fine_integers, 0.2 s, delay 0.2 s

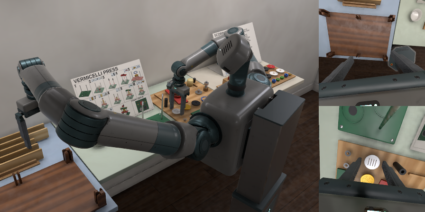R 513 -289 32, -1 0 -100, 99 -12 -1, 71. L 501 519 341, 0 0 -100, 0 -100 0, 128. Base. Camera -373 969 1080, 52 -65 -56, -77 -64 3
51307,-28939,3201,-23452,-20808,34,7127,50106,51935,34056,31405,13,-28,12800,0,0,0

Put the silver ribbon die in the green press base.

51261,-28904,3165,-23500,-20850,-38,4727,50073,51922,34081,31392,13,-22,12800,1,-1,-2
